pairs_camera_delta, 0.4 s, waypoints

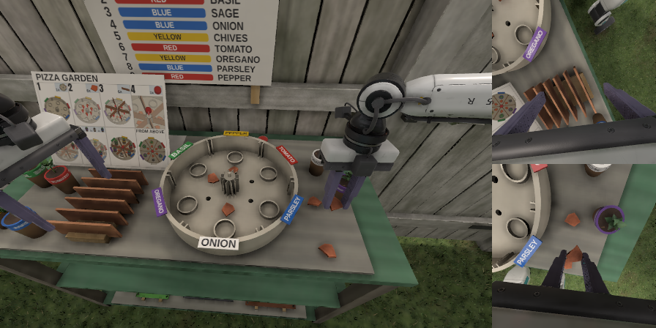R 217 93 484, -1 79 62, 100 1 -1, 33. L -357 69 427, 0 69 72, -36 67 -65, 128. Base. Head -5 46. Camera 524, 0 -69 -72

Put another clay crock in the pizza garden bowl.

R: position x=-154 y=-51 z=-9 rotation rx=-0.1 ry=+12.6 rz=+12.5 grip=-10 | L: position x=+0 y=+0 z=+0 | base forward=+0 left=+0 turn_left=+0.0
